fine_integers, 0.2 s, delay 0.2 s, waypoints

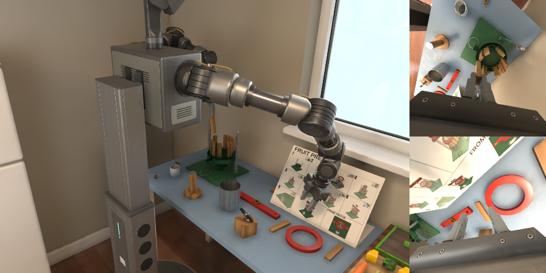R 422 -511 895, 0 32 -95, -47 -84 -28, 49. L 472 115 1110, 0 -15 -99, 95 30 -5, 11. Base. Camera -642 -1034 1667, 62 67 -40, 74 -68 1
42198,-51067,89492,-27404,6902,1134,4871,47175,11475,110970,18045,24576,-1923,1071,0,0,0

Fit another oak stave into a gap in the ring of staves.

40874,-57295,86850,-29120,4527,464,4871,51780,13182,110128,14070,27638,-1130,0,0,-1,-9
